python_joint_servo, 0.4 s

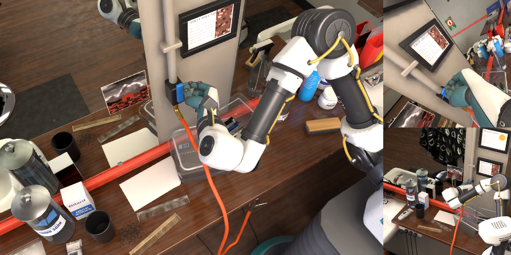R joints -14 144 124 83 -110 -133, 341 -533 374, 35 -90 -27, -94 -34 -8, 0, tips 18 61 113, 16 66 125, 6 45 63, -10 43 57, -22 41 52. Torso joints 462. Camera 595 -54 1005, -29 -48 -83, -86 51 0
arm.servo_j([-0.246, 2.517, 2.164, 1.452, -1.916, -2.323])
arm.gripper.move(0.000)
arm.move_thumb(0.018, 0.061, 0.113)
arm.move_index(0.016, 0.066, 0.125)
arm.move_middle(0.006, 0.045, 0.063)
arm.move_ring(-0.010, 0.043, 0.057)
arm.move_little(-0.022, 0.041, 0.052)
torso.move(0.462)

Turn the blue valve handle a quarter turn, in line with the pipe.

arm.servo_j([-0.192, 2.453, 2.214, 1.405, -1.970, -2.322])
arm.gripper.move(0.031)
arm.move_thumb(0.015, 0.016, 0.124)
arm.move_index(0.015, 0.077, 0.125)
arm.move_middle(0.006, 0.044, 0.074)
arm.move_ring(-0.010, 0.041, 0.065)
arm.move_little(-0.021, 0.039, 0.057)
